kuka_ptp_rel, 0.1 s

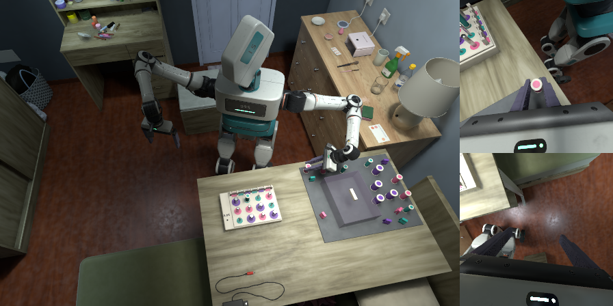R joints -15 124 30 107 -56 91 -149, 381 -356 252, 0 0 -100, 0 -100 0, 128. L joints 116 114 -117 116 -65 89 -85, 255 377 66, -1 -59 -81, -100 0 1, 30. Torso joints 303. Base. Camera 1007 124 1375, -49 -12 -86, -22 98 -1

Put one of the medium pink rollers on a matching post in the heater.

R: PTP_REL {A1 0.05, A2 -0.03, A3 0.00, A4 -0.05, A5 0.02, A6 0.07, A7 -0.05}
L: PTP_REL {A1 1.42, A2 0.12, A3 1.12, A4 0.38, A5 0.57, A6 1.92, A7 1.50}
L: GRIP(19.6)
